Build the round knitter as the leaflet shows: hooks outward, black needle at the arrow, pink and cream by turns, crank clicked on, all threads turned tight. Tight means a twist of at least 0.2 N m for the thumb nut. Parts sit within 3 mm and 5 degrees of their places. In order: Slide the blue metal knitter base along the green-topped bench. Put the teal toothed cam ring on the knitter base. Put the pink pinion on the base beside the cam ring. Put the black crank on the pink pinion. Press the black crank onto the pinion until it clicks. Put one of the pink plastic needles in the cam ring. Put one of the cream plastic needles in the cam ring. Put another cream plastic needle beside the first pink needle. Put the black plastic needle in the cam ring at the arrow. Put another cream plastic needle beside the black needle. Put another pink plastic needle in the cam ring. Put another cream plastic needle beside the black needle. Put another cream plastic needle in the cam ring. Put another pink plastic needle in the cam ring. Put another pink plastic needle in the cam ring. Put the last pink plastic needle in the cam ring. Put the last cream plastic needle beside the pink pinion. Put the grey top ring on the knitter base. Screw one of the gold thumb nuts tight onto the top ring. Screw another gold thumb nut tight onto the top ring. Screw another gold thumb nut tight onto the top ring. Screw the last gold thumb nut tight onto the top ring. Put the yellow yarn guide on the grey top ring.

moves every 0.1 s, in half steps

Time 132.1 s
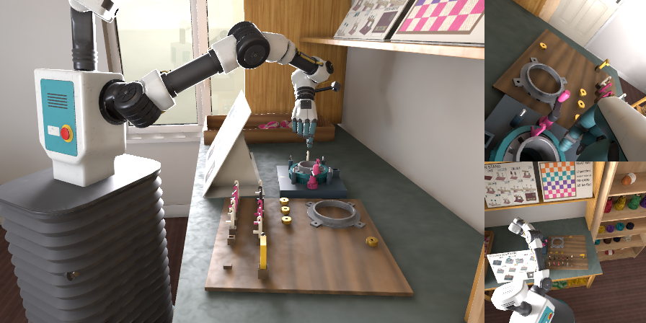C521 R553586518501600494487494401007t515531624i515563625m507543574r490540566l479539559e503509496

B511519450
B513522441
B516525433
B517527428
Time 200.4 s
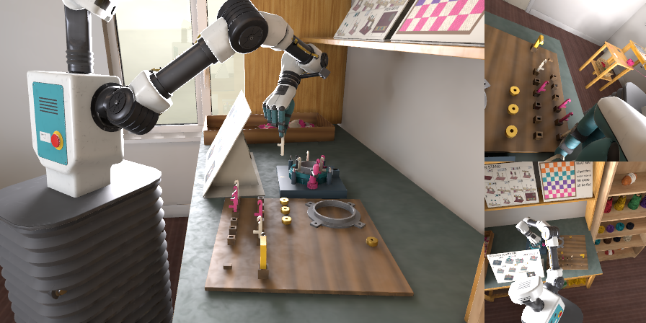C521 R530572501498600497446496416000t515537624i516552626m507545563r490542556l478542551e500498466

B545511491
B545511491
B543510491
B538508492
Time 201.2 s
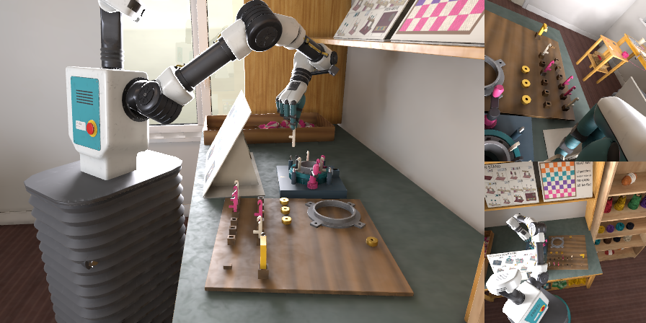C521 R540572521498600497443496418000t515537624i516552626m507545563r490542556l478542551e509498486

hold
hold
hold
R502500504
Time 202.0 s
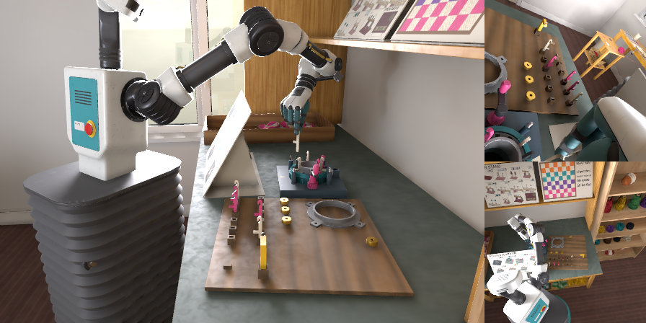C521 R544576522497600496439495421000t515537624i516552626m507545563r490542556l478542551e512501491

R502562500
R498546500
R496524500
hold
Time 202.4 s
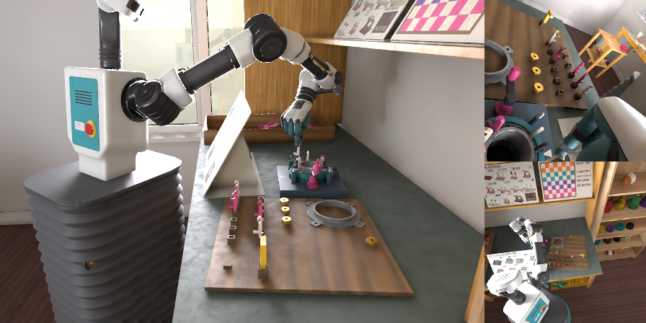C521 R544587522497600496439495421000t515537624i516552626m507545563r490542556l478542551e514505493

R496498500
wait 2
R496498498
R497500494498500500500
R497504492496500502500
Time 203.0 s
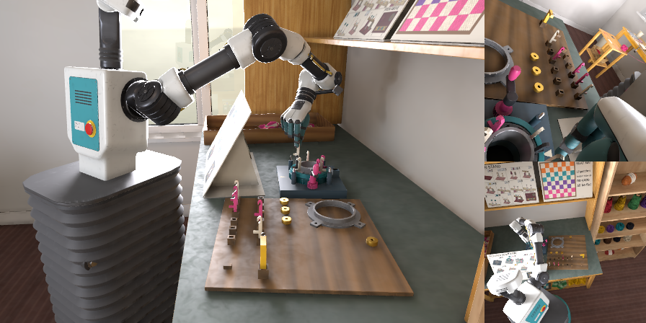C521 R544587521498600496439495421000t515537624i516552626m507545563r490542556l478542551e514505493

R497506494
R496508496
R496508500
R496508500
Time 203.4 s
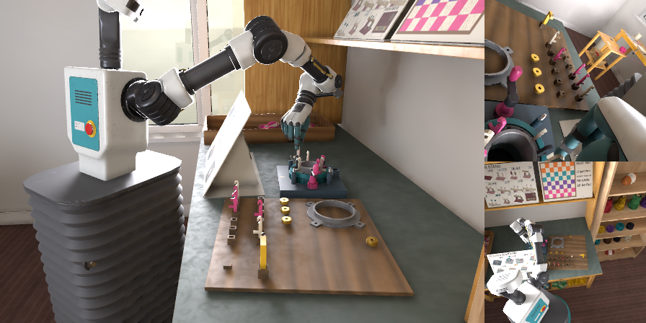C521 R544589520497600494439493421000t515537624i516552626m507545563r490542556l478542551e515507493

R496508500
R496508500
R496510500
R498510500
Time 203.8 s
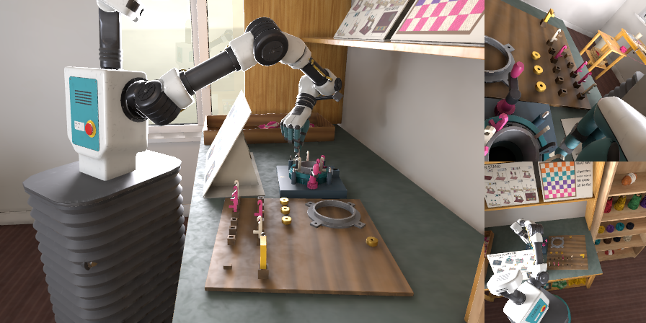C521 R544592520497600494439493421000t515537624i516552626m507545563r490542556l478542551e515507494

R498510500t503513496i502489496r500501500
R498508500
R496508500
R496508498
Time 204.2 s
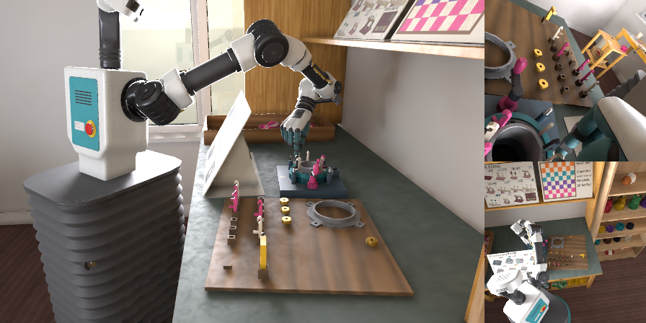C521 R544594521497600494439493421000t516538624i517553626m507545563r490543556l478542551e516509495

R496510498
R498506500
R498502500
R496496500
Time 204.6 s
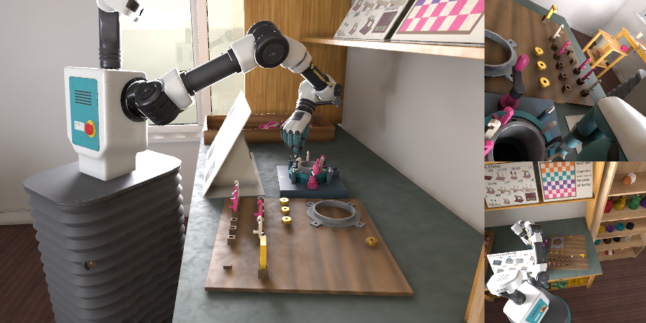C521 R544596520497600494439493421000t516539624i517553626m507545563r490543556l478542551e516509495

hold
hold
hold
hold
hold
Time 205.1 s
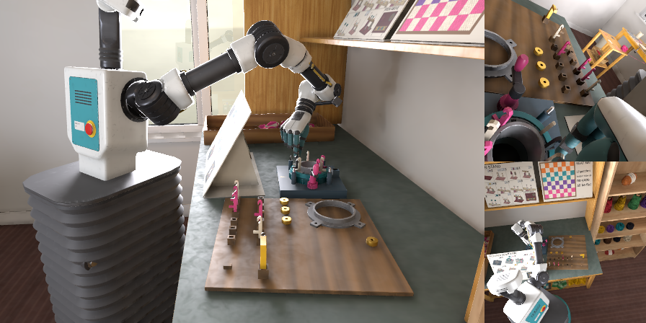C521 R544596520497600494439493421000t516538624i517553626m507545563r490543556l478542551e516509495

R498498500498494500500
R498498500498488500500
hold
hold
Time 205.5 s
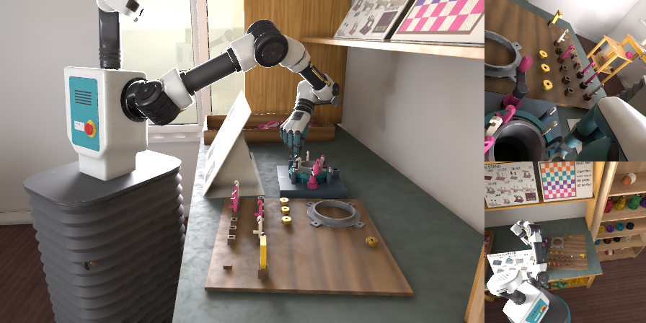C521 R544596520497600493444492418000t516539624i517553626m507545563r490543556l478542551e515509496

hold
Rt501509497i502490497
Rt500503499i500497499
Rt500499500i500501500
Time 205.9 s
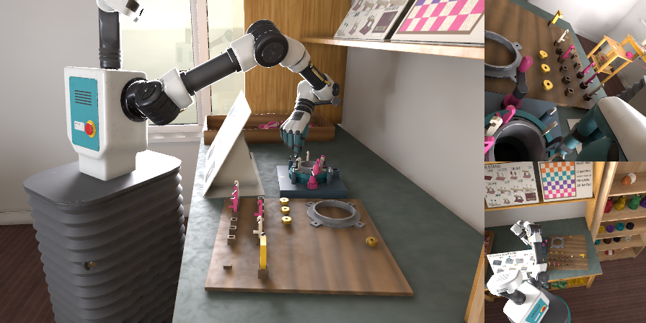C521 R544596520497600493444492418000t516538624i517553626m507545563r490543556l478542551e515509496

Rt500497500i499503500
Rt500496500i499506500
Rt500495500i499510499m500499505r500498503l501498503
R498496500t500495500i499512498m500499506r500499503l500499503
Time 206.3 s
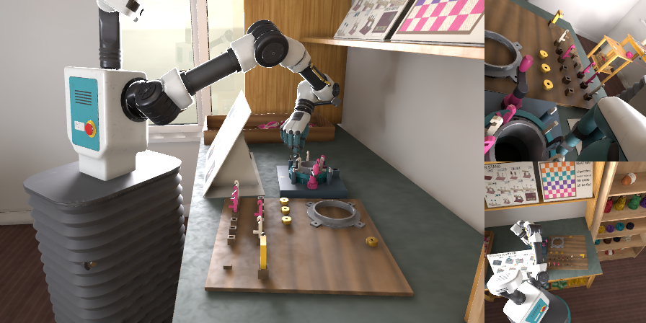C521 R544596520497600493444492418003t515532624i516558626m507544565r490542558l478541553e515509496

Rt500499500i500506498m500500506r500498506l500499504
Rt500502500i500503500m500500502r500500504l500499502
Ri499501502m500500502r500500504l501498504
Rm500500502r500500502
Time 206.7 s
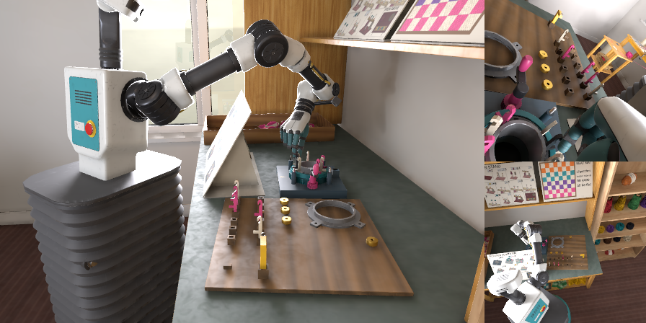C521 R544596521497600493444492418004t515533624i516560625m507544570r490541563l478539557e515509496

Rr500500502l501499503
R496494500m500500502r500500502
R496478500m500500502
R496462498r500499501l500500501
R498466498m499500502r500499501
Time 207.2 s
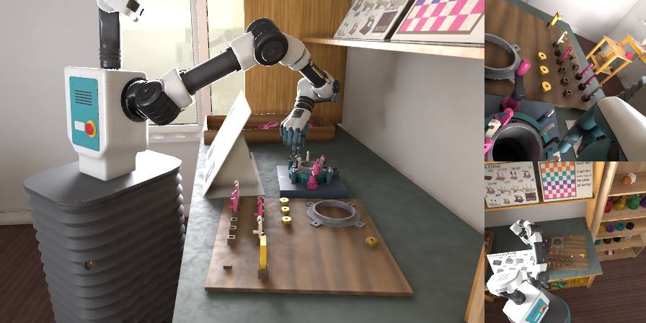C521 R544592520497600493444493418004t515533624i515561626m507544573r490541565l479539559e515507495

R496482500i500499500
hold
Rm500500501
hold
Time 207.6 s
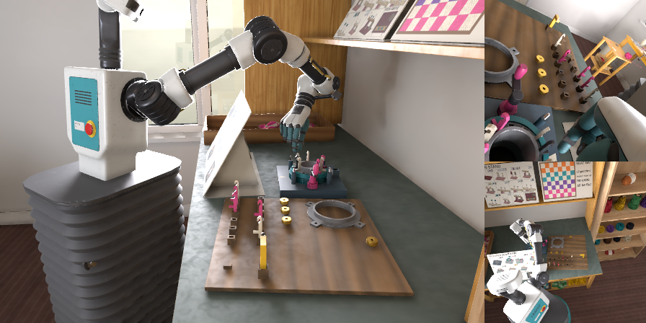C521 R544591520497600493444492418003t515533624i515560626m506544574r490540566l479539560e514506495

R498486498t500497500i500503499
R496468498
R496464500
R496476500
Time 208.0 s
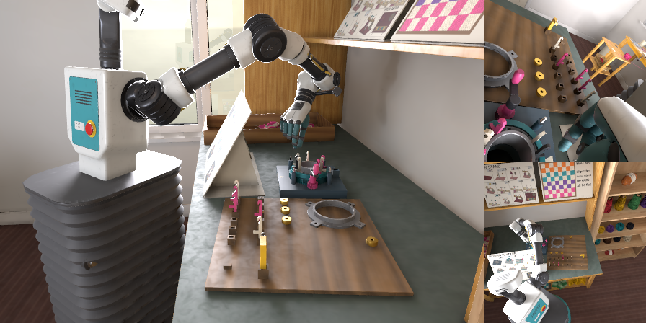C521 R544587520497600493444493418007t515531624i516562625m506544575r490540566l479539560e514505494

hold
R498496500
hold
B500500499
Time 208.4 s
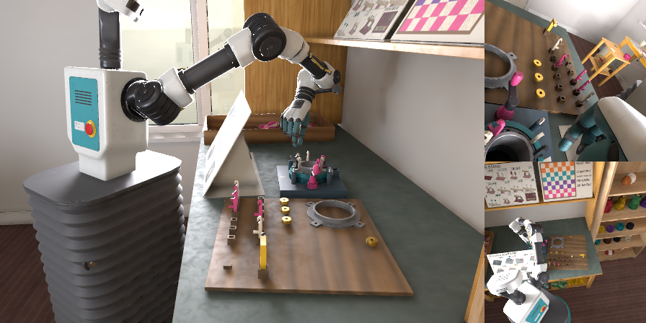C521 R544586520497600493444492418008t515530624i516563625m506544575r490540566l479539560e513505494

B497502493
B492505481
B486508467
B481512454
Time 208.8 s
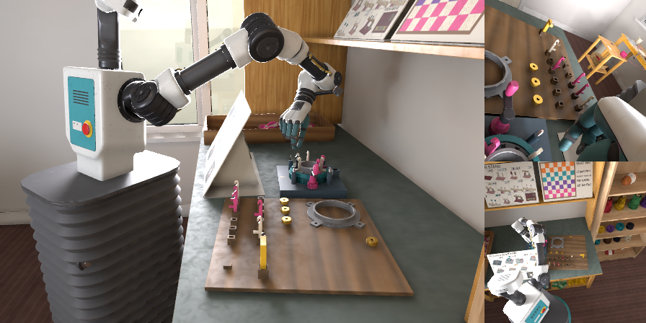C521 R542586512496600493440492421008t515530624i516563625m506544575r490540566l479539560e510504486

B477515442
B473518433
B471520426
B469521422
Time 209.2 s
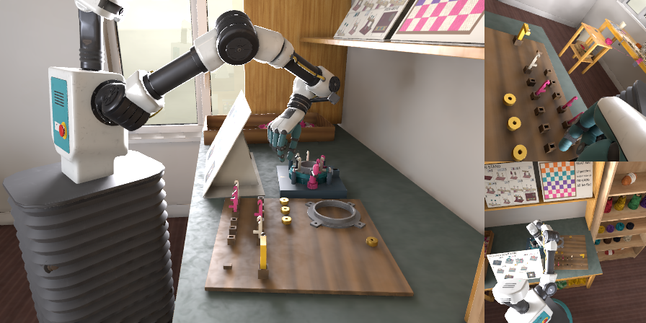C521 R528586482495600494426493433008t515530624i516563625m506544575r490540566l479539560e492504463

B468522419
B469521422
B471520425
B474518433
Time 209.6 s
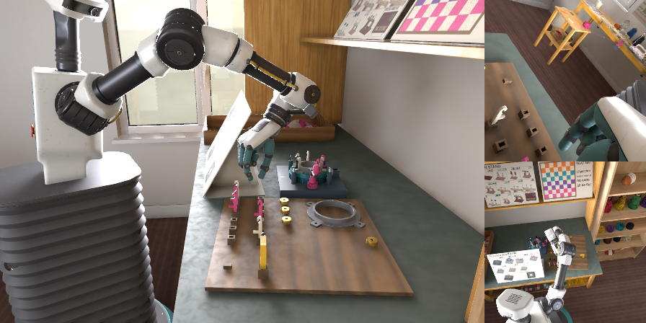C521 R505586449494600495413493451008t515530624i516563625m506544575r490540566l479539560e466504439

B476516441
B481513452
B486509466
B492505479
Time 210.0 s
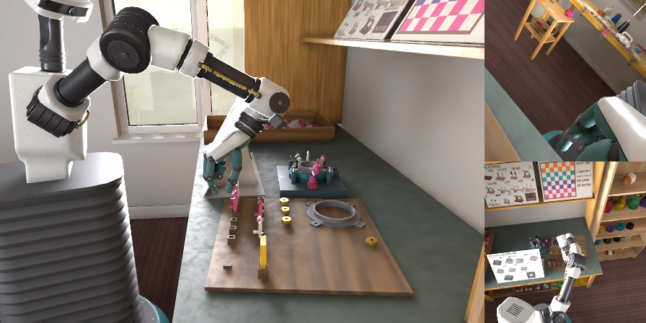C521 R486586431494600496407493464008t515530624i516563625m506544575r490540566l479539560e446505426

hold
R503498501500500500500
hold
hold
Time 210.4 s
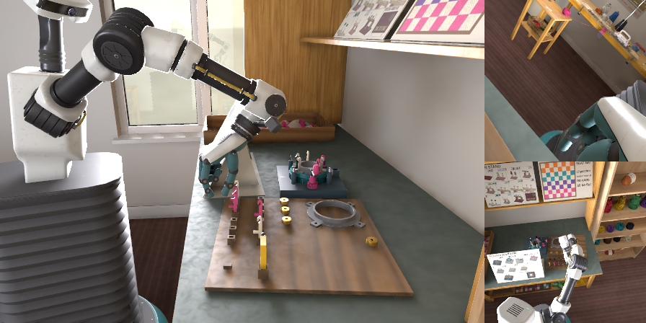C521 R486586429494600496407493465008t515530624i516563625m506544575r490540566l479539560e445505425

hold
hold
hold
hold
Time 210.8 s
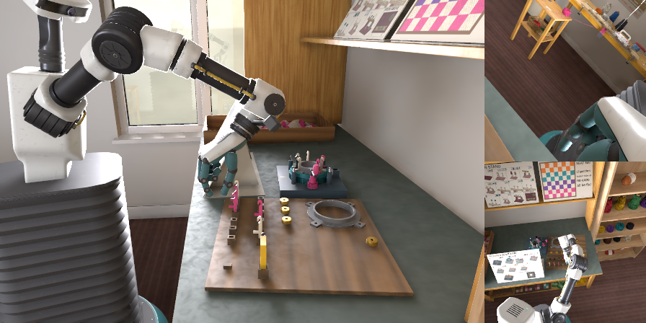C521 R485586430494600496407493465008t515530624i516563625m506544575r490540566l479539560e445504425

R493496504500526500500
R489496506501554497500
R489498506501570497500
R495498507501572497500
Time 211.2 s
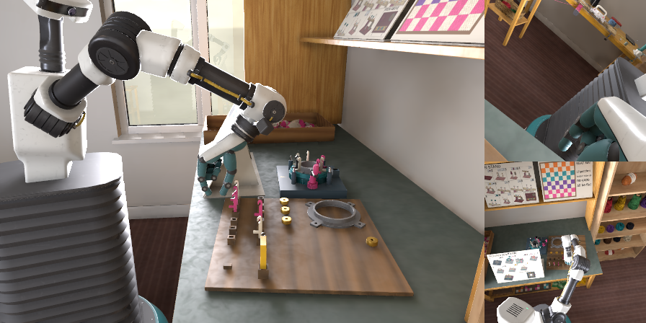C521 R484586430494600498401494492008t515530624i516563625m506544575r490540566l479539560e444507421

R501496511501572497500
R507496512501572497500
R515496510500572496500
R520496507500570496500
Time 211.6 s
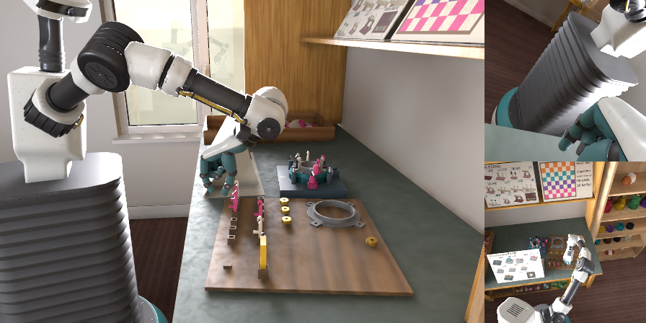C521 R486586432495600501408495539008t515530624i516563625m506544575r490540566l479539560e441512414

R526496506500572496500
R531496503499572498500
R536496499499572498500
R541496496499572498500
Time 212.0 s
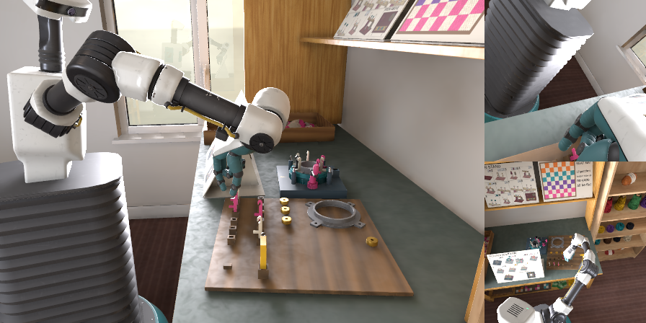C521 R492586433497600501436497577008t515530624i516563625m506544575r490540566l479539560e438515409

R545496491498572496500
R550498487498572496500
R551500481498572496500
R551508477498568496500
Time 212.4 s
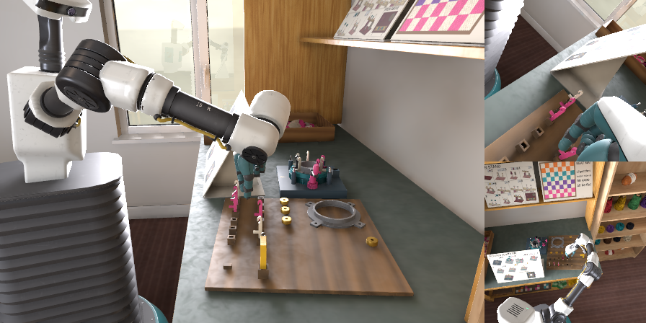C521 R502586430499600501480499598008t515530624i516563625m506544575r490540566l479539560e436519404

R542534477497556499500
R531564481497540499500
R513574491499520498500
R504560498
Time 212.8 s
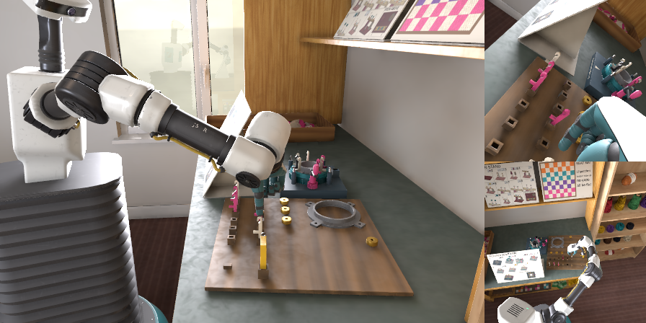C521 R509596426499600500509500600008t515530624i516563625m506544575r490540566l479539560e436524403

R496532502499500498500
hold
hold
hold
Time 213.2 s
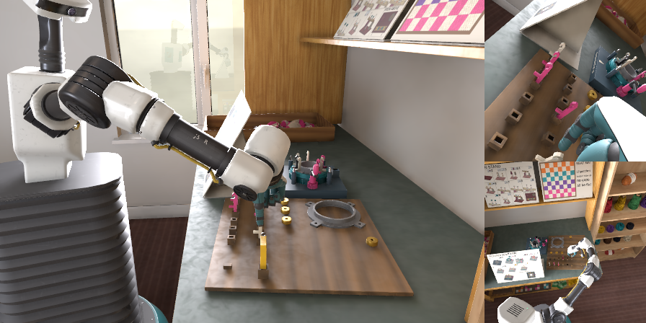C521 R510601426500600500509500600008t515530624i516563625m506544575r490540566l479539560e437525403

R496498500
hold
hold
hold
R496496500
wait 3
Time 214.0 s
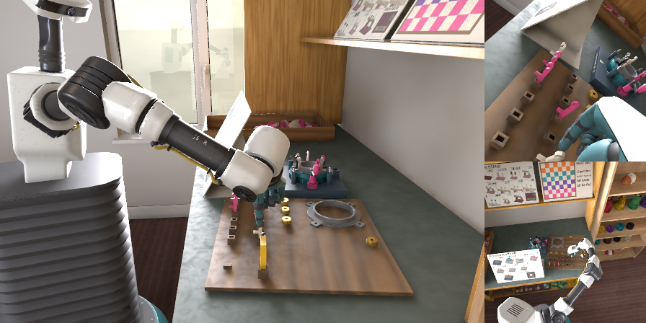C521 R509601426500600500509500600008t515530624i516563625m506544575r490540566l479539560e437525403

Rt500506500i500497501
hold
Ri500496500
Rt500505500i501494500
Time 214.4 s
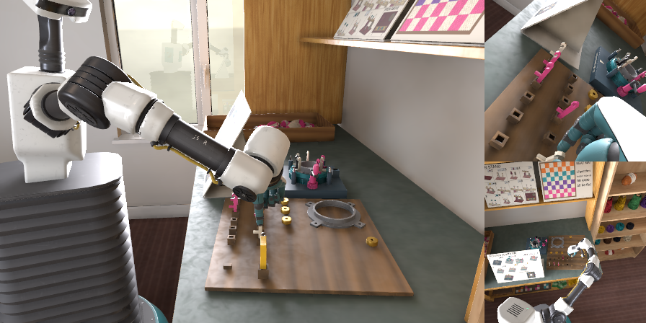C521 R509601426500600500509500600001t515536624i516559626m506544575r490540566l479539560e437525403

Rt500504500i501494500
Rt500504500i501494500
hold
Rt500504498i500495498m500500499r500500499
Rt500509496i501491496m500500497r500500497l501501498
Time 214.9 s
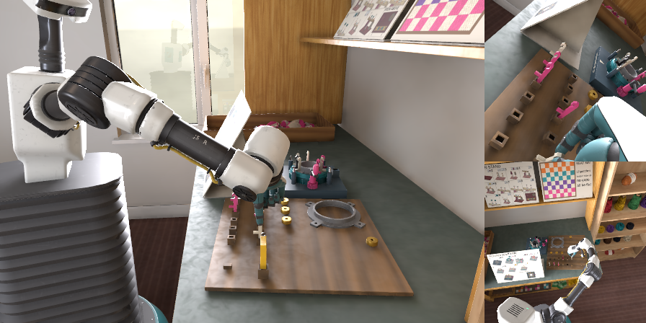C521 R509601426500600500509500600000t515538625i516555626m506544574r490540566l479539560e437525403

Rt501512495i502488495
Ri502489496m500500497r500500497l501501497
Rm500500497r500500497
Rm500500497l500500498
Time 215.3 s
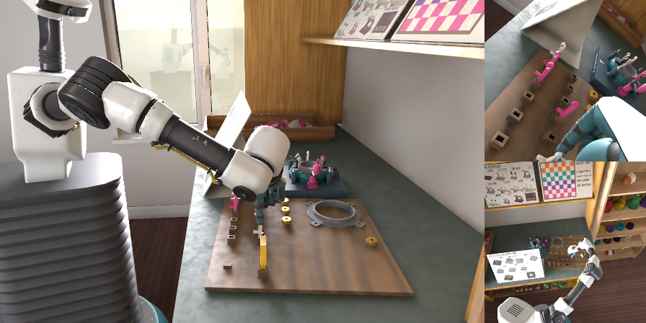C521 R509601426500600500509500600000t515539624i516554626m506544571r490540562l479540556e437525403

Rm500500497r500500497l500500498
hold
Rm500500497r500501497l500501498
hold
R496494502m500500497r500501497l500501498
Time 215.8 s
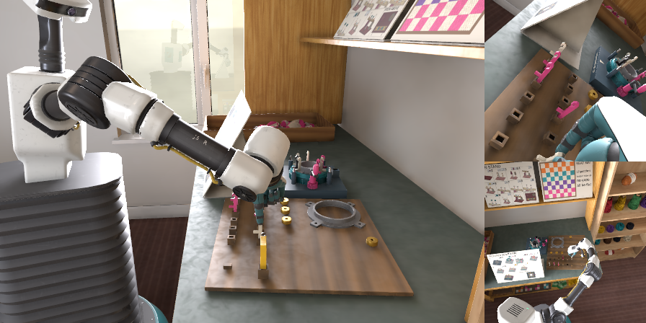C521 R509601426500600500509500600000t515539624i516554626m506544566r490541559l478540554e437525403

hold
Rm500500497r500501498l500501498
hold
hold
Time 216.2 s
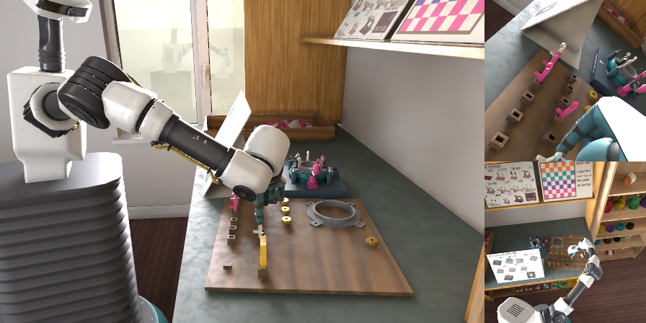C521 R509601426500600500509500600000t515539624i516554626m506544563r490542556l478542551e437525403

R496490502
R496484502
R496478502
R496474502
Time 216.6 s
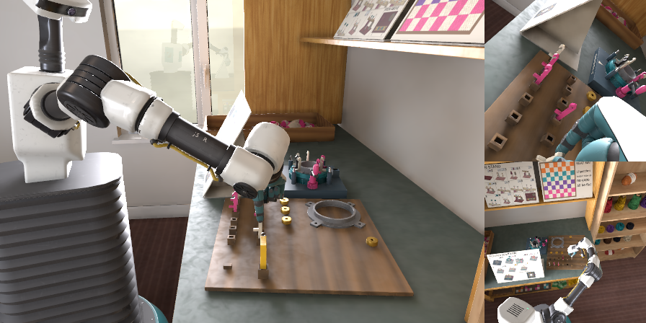C521 R509599426500600500509500600000t515539624i516554626m506544563r490542556l478542551e436525402

R496470502
R496462502
R496444502
R496422502
